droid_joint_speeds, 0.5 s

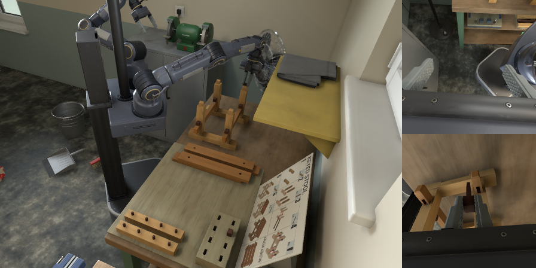R joints -10 73 20 26 -42 103 -18, 626 -104 202, -21 -14 -97, 61 -79 -2, 17. L joints -45 -66 -31 112 -31 99 -40, 191 383 375, 43 -44 -79, -71 -70 0, 110. Torso joints 565. Base. Camera -113 -1309 928, 29 72 -62, 94 -33 5

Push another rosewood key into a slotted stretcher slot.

[0.02, 0.00, -0.02, 0.09, -0.08, -0.10, -0.28, 1.00, 0.00, 0.00, 0.00, 0.00, 0.00, 0.00, 0.00, 0.00, 0.000, 0.000, 0.000, 0.000]
